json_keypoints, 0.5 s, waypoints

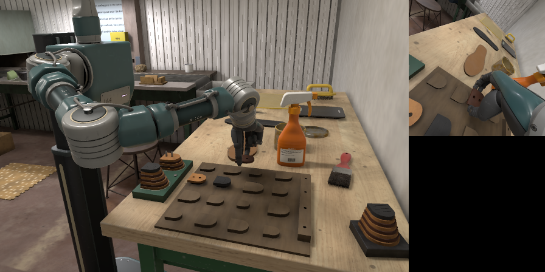R 525 36 959, 1 -1 -100, -13 99 -1, 40, tips 15 19 124, 23 74 125, 6 74 125, -10 40 60, -21 40 55. Camera 781 -703 1314, -42 84 -35, 90 44 -3
{"arm": {"points": [523.9, 36.8, 1079.4, 529.1, 5.7, 959.7, 521.2, 65.5, 959.1], "thumb": [15.5, 19.1, 124.4], "index": [23.3, 74.5, 125.3], "middle": [6.2, 74.3, 125.1], "ring": [-9.6, 39.7, 60.5], "little": [-20.6, 39.8, 54.6]}}

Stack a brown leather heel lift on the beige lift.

{"arm": {"points": [403.2, 2.3, 1108.7, 407.0, -21.3, 988.9, 401.0, 24.1, 988.5], "thumb": [16.3, 30.8, 122.5], "index": [22.7, 68.0, 124.4], "middle": [6.0, 67.8, 123.4], "ring": [-9.7, 39.7, 58.3], "little": [-21.0, 40.7, 51.0]}}
